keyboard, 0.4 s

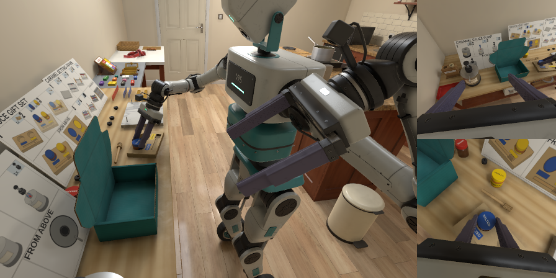R -292 554 826, -38 86 -33, -64 0 77, 51. L 61 216 293, -78 63 0, -4 -5 100, 128. Base. Camera 1450, 2 54 84, 100 -4 0

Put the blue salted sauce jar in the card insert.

R> z19
